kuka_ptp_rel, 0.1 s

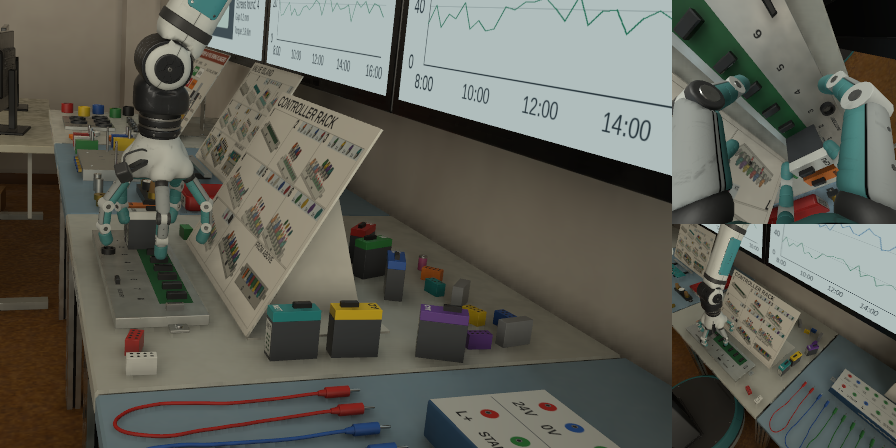R joints 11 81 127 -19 -28 -87, 256 3 841, 0 15 -99, -5 99 15, 119, tips 0 -72 147, 68 -22 147, 35 55 147, -34 56 147, -68 -22 147. Torso joints 983. Base. Camera 124 -1185 1160, 32 92 -24, 95 -31 9

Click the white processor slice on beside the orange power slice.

PTP_REL {A1 -0.06, A2 0.00, A3 0.00, A4 0.03, A5 -0.02, A6 0.02}
GRIP(100.7)
SET_middle({middle_x 2.2, middle_y 0.5, middle_z 0.2})
SET_ring({ring_x -1.5, ring_y 0.6, ring_z 0.5})
